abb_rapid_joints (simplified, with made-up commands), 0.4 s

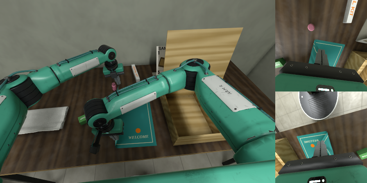R joints 79 3 -99 112 80 -94 -65, 353 69 139, -1 -16 -99, 8 98 -16, 1. L joints 76 19 -83 70 83 -80 51, 699 57 140, 1 -16 -99, 2 -99 16, 1. Torso joints 700. Base. Head -6 49. Camera 134 -7 688, 65 -7 -75, -10 -100 0
T_ROB_R: MoveAbsJ [79.1,3.0,-99.0,112.3,79.7,-93.7,-64.6], v10, fine, tool0;
T_ROB_R: g_MoveTo 1.3;
T_ROB_L: MoveAbsJ [76.2,19.1,-83.5,70.2,82.5,-80.0,51.1], v10, fine, tool0;
T_ROB_L: g_MoveTo 0.8;
Set_torso [699.5];
Set_base [0.0,0.0,0.0];
Set_head [-5.7,48.6];

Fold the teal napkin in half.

T_ROB_R: MoveAbsJ [80.5,7.9,-101.8,117.2,80.3,-94.5,-79.4], v150, fine, tool0;
T_ROB_R: g_MoveTo 0.0;
T_ROB_L: MoveAbsJ [75.3,14.5,-82.9,67.3,82.8,-77.4,37.1], v150, fine, tool0;
T_ROB_L: g_MoveTo 0.0;
Set_base [-0.1,0.1,0.0];
